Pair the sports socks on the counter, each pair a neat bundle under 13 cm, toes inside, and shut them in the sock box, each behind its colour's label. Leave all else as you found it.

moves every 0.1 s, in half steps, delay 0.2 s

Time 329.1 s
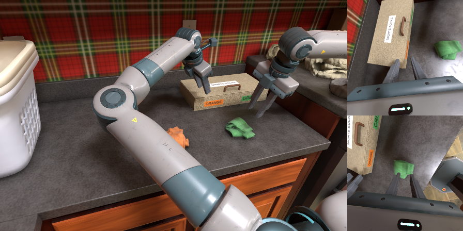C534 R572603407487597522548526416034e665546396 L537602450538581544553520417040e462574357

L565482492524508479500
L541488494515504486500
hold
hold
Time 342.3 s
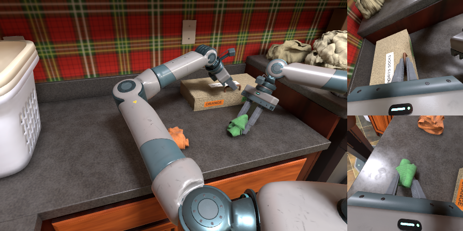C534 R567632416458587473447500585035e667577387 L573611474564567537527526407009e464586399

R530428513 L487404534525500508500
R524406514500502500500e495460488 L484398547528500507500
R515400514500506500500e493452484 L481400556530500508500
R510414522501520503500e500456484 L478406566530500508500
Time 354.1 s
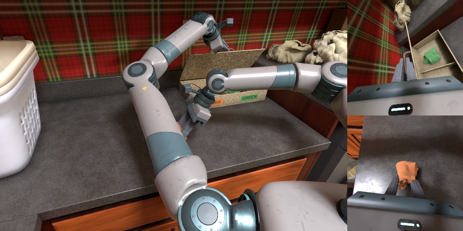C534 R501632401451587492485500599036e617565388 L564575500557554562521564426009e474571400

R505490499
R510482499
R522460501e517482494
R531438502
R533412503
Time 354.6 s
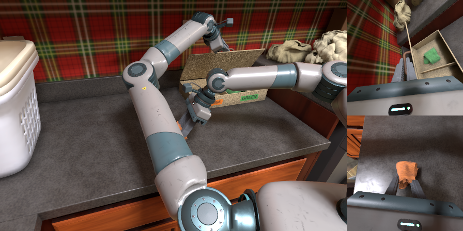C534 R502631401451587493485500599036e619564388 L564575500557554562521564426009e474571400

R527400504500502500500
R531410523501510503500e524464486
R541430545501518505500
R563458571502528508500
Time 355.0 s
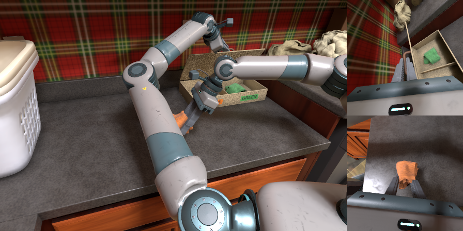C534 R507619402450587493486500599036e622559386 L564575500557554562521564426009e474572400

R576478588503534511500e577494499
R587490597503538511500e583500500
R589492601503538511500e581502496
R591494602503540511500e576504496
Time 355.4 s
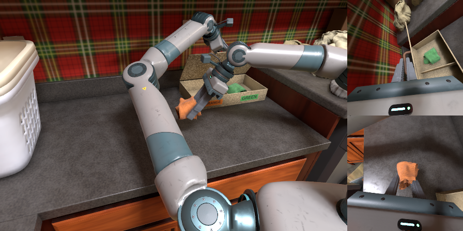C534 R517609415446584503503498600036e636554384 L564575500557554562521564426009e474572400

R591494602503540511500e571504493
R591494602503540511500e568504491
R592494600503540511500e560506493
R591494602503538511500e552508494
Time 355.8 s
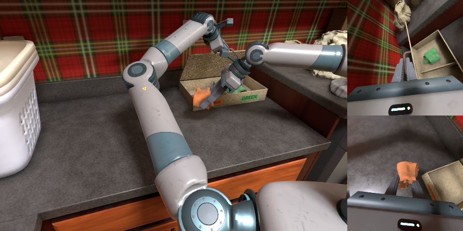C534 R533609433443580517526498596036e649554383 L564575500557554562521564426009e474572400

R586492603503538511500e541512496
R562496608504530509500e514524508
R534498612503522506500e480538523
R501502617502512504500e440554539
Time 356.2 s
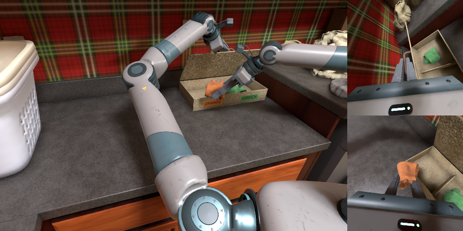C534 R547608451443576531547500588036e656555382 L564575500557554562521564426009e474572400

R481504621e408564546
R470514615e390570545
R471526601
R478550573
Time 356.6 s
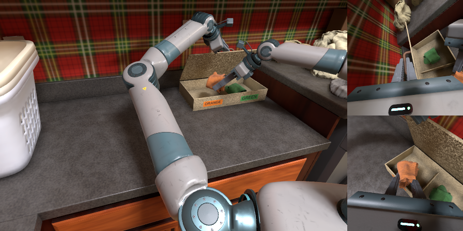C534 R549608469444575535553500585036e649562387 L564575500557554562521564426009e474572400

R486570548
R493580524
R496578511
R498564503e496538511
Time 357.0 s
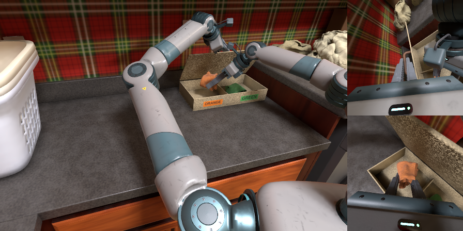C534 R544618485444575535553500584036e634576393 L564575500557554562521564426009e474571400

R500548500
R501524498
R502512497
hold
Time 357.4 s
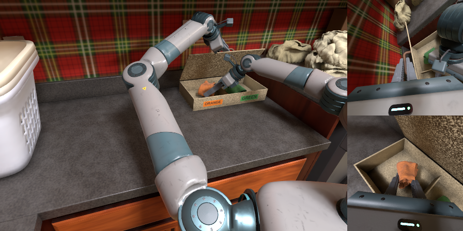C534 R544629486444574536554500584036e634580394 L564575500557554562521564426009e474571399

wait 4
R502496497
hold
hold
R502496497
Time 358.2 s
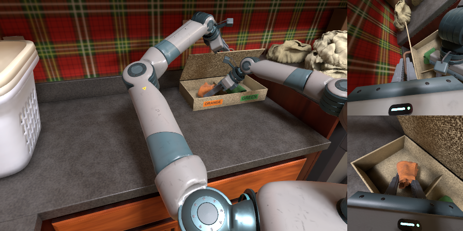C534 R544630486444574536554500584036e634581394 L564575500557554562521564426009e474571400

R502496497500500500540
R502496497500500500540
R500496496500500500540
R500496496500500500524
hold
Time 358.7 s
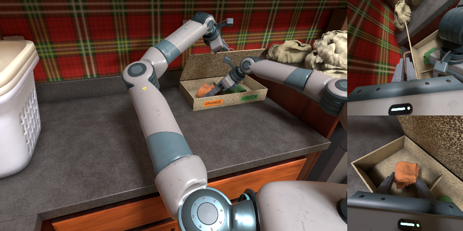C534 R544630486444574536554500584078e634581394 L564575500557554562521564426009e474571400

R502498497
R502496497
R503490495
R504474489
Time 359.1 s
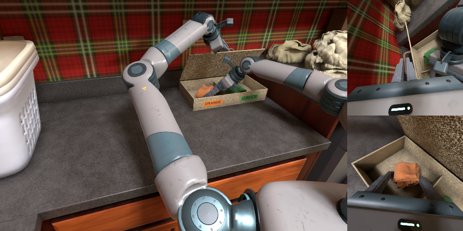C534 R544630486444575536554500584100e634581394 L564575500557554562521564426009e474571400

R507452481
R509430468
R514416457e526444483
R519420439e545434475
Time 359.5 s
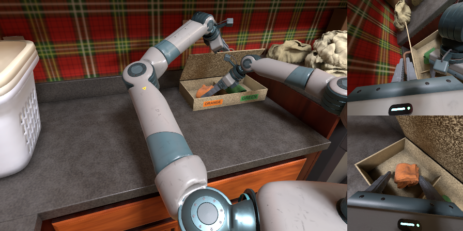C534 R544625485444574536554500584100e636576393 L564575500557554562521564426009e474571399

R525438417
R530460397
R533476387
R533486392e576448461
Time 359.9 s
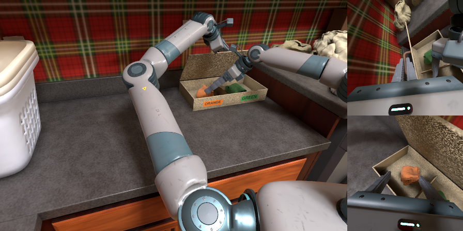C534 R547614476444574536554500584100e643567389 L564575500557554562521564426009e474571400

R526492411
R517496438
R508498466
hold
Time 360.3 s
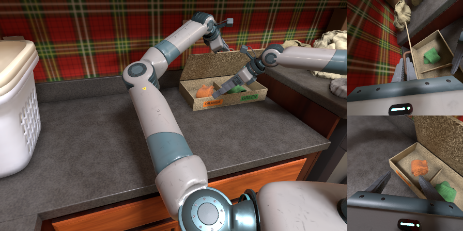C534 R552611457444574537554499584100e659555381 L564575500557554562521564426009e474572400

hold
hold
R519494490 L502498492498498499500
R542488483 L505502484
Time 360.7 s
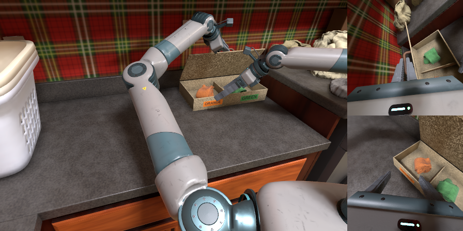C534 R553611455444575536554500584100e660554381 L564575500557554562521564426009e474572400

R574480472e567496472 L510516462490500497500
R597474461e588494461 L516530440482500494500
R611472456e600496452 L523550421475500492500
R617472455e604504449 L523564416470500492500
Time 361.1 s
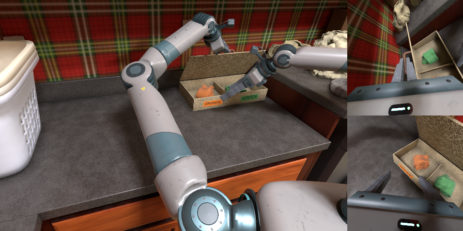C534 R561609452444574536554500584100e666554378 L565576497557555561522562424010e473572399

R619472454e601508446 L522576418468500491500
R614472455e596512443 L519586423468500491500
R599476461e581514448 L517592431468500491500
R579480467e563514460 L514594441470500492500
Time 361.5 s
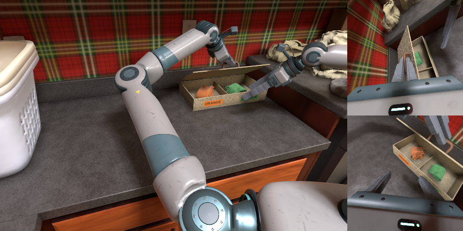C534 R583604444444574536554500584100e688553366 L570590482560562551525546415009e466575397

R550486478 L510586455473500491500
R525494489 L506572466478500494500
R507498495 L503552479484500495500
L501534487489500498500
